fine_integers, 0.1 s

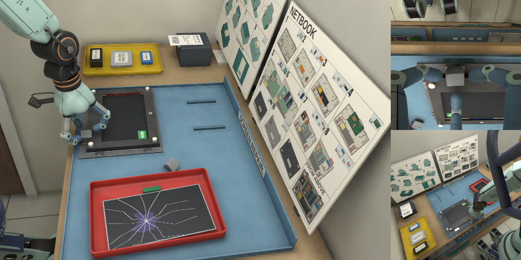R 260 120 34, 12 0 -99, 58 81 7, 44, tips 0 -31 133, 26 15 133, -24 15 132. Base. Camera 297 -645 662, 25 73 -64, 96 -28 6
26022,11966,3383,9237,28820,554,4353,0,-3114,13269,2595,1499,13260,-2404,1472,13244,0,0,0

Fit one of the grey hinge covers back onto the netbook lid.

27110,13795,3877,9534,29587,995,4472,0,-3057,13272,2622,1514,13254,-2588,1552,13235,6,15,2
